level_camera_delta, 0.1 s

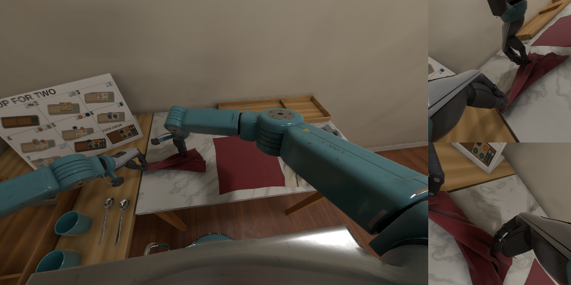R -137 521 345, 12 94 -31, -33 33 88, 0, tips 16 45 122, 23 55 125, 3 50 123. L -274 499 260, 17 98 3, -12 5 -99, 0, tips 12 -42 125, 21 -49 125, 9 -54 127. Base. Camera 1402, 0 79 61, 100 0 0

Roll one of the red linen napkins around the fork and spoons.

R502490496502503500500t504527485i496478489m501494497 Lt508459480i497523488m495515492 B500500500
